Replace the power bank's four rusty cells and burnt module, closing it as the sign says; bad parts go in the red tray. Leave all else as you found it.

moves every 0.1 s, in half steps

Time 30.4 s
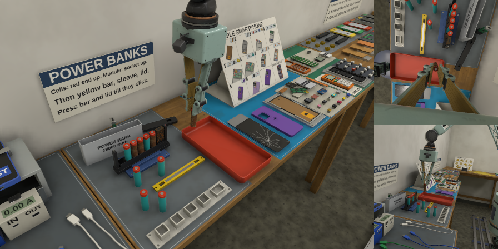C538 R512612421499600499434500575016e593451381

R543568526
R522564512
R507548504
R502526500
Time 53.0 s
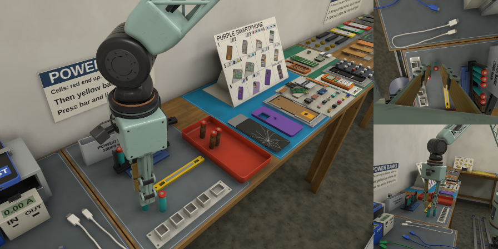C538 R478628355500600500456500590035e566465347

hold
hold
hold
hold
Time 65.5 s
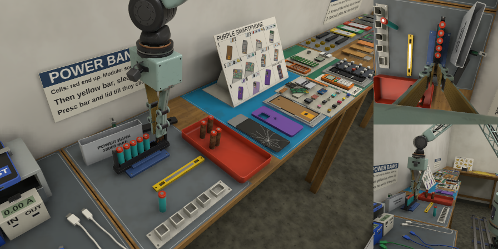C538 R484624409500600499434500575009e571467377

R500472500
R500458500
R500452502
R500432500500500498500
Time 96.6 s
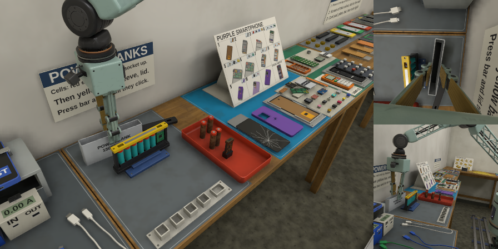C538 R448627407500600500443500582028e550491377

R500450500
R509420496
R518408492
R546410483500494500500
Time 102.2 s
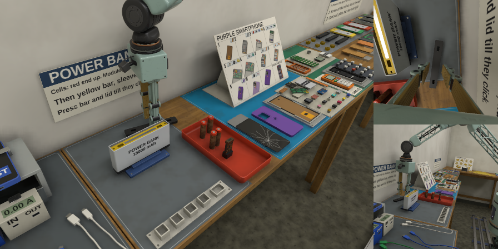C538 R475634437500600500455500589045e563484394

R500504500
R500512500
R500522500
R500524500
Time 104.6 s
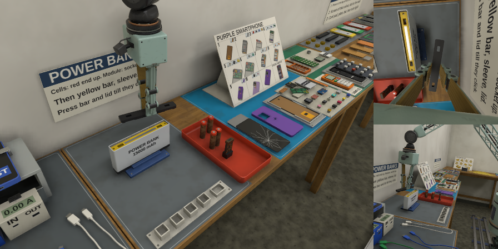C538 R474616426499600501450499586027e569472385

R492466397499476498500
R493476399499476498500
R493484405497478497500
R493500432496488499500
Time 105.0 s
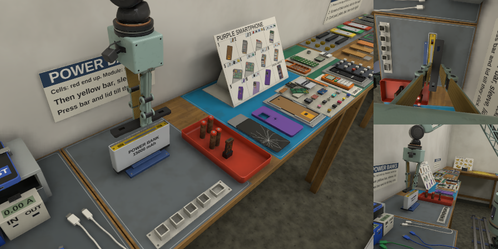C538 R472610404500600501435499576027e570466372

R495512462496496499500
R500512485
R501504496
hold
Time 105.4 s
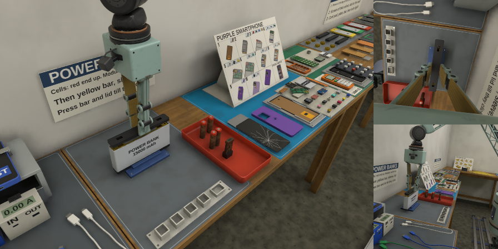C538 R472612399500600500434500575027e569467370

hold
R500510500
R500516500
R500518500
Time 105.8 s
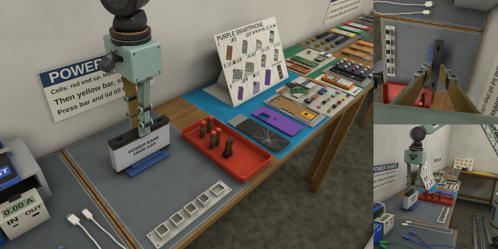C538 R472614399500600500434500575027e568467370

R500512500
R500508500
hold
hold
R500514500
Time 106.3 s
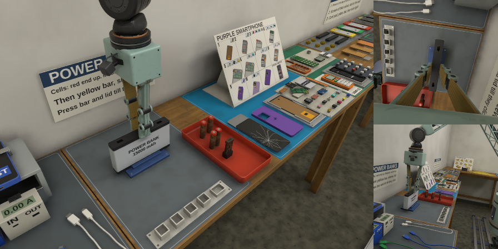C538 R472615399500600500434500575027e568468371

R500524500
R500534500
R500542500
R500544500
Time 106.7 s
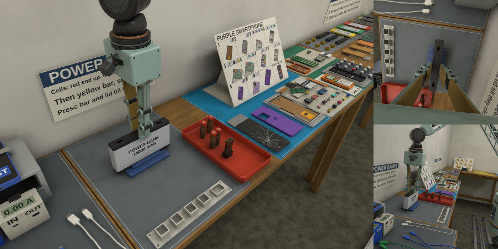C538 R472615399500600500434500575027e567469371

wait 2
R500526500
R500510500
R500502500
R500496500
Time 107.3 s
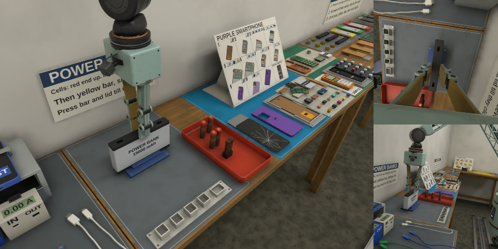C538 R472615399500600500434500575027e568468371

R500494500
hold
hold
R500494500500500500518
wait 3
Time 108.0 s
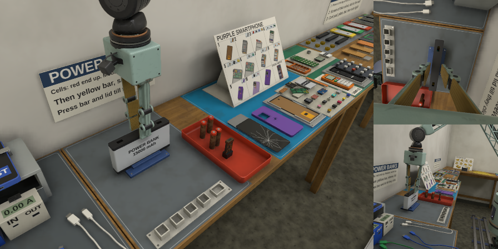C538 R472614399500600500434500575045e568468370

hold
hold
R500490500500500500524
R500470500
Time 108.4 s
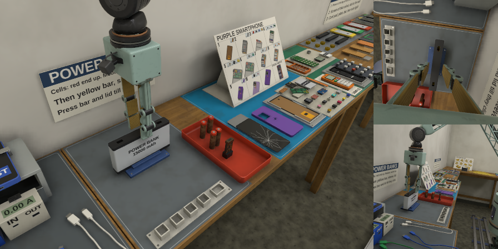C538 R472614399500600500434500575054e568468370

R503444497
R508424492
R521418476
R536428456500500500500
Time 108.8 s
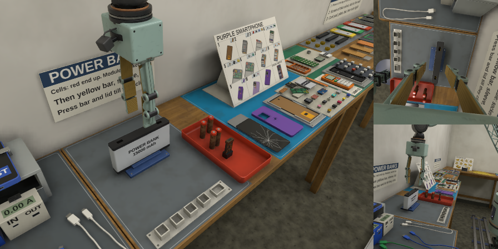C538 R474599397500600500434500575069e575460367

R548444442
R552456441
R544470451
R532480465
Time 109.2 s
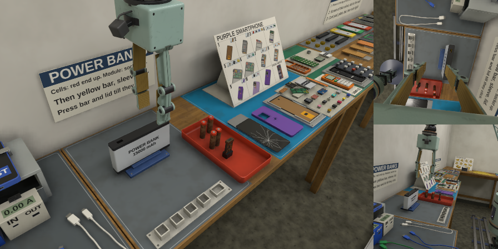C538 R484588384498600501434498575069e587449360

R518490480
hold
hold
hold
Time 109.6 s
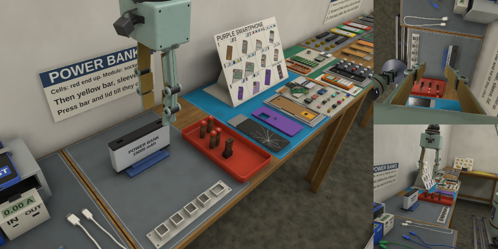C538 R487587382499600500434499575069e589448358

hold
hold
hold
hold
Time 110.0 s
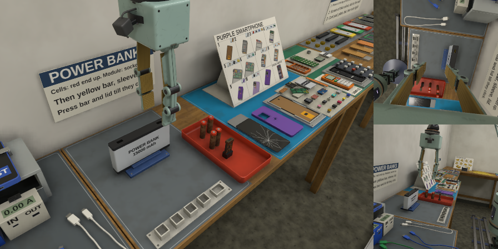C538 R486587382500600500434500575069e589448358

hold
hold
hold
hold
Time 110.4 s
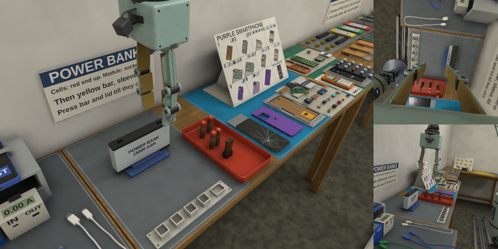C538 R486587382500600500434500575069e589448358

hold
hold
hold
hold
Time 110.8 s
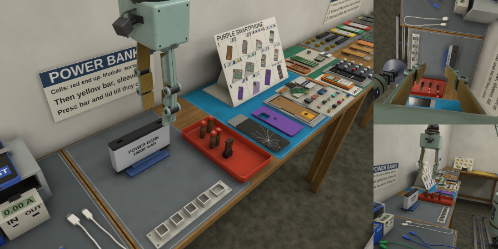C538 R486587382500600500434500575069e589448358

done
